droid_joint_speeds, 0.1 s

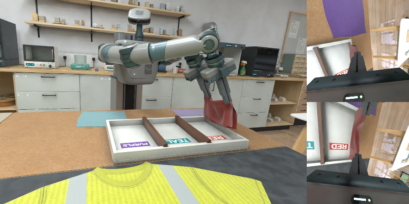R joints 88 9 -70 48 -86 80 -127, 817 16 183, 12 48 -87, 23 84 49, 3. L joints 109 3 -112 79 95 -101 54, 664 70 174, 13 51 -85, 23 82 53, 2. Torso joints 588. Base. Camera 1292 -681 343, -80 55 -23, 55 83 6

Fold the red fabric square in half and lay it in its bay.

[-0.31, 0.14, 0.05, 0.18, -0.01, -0.37, -0.12, 0.96, -0.24, -0.24, -0.12, -0.15, -0.15, 0.03, 0.13, 0.96, 0.001, 0.000, 0.000, 0.00]
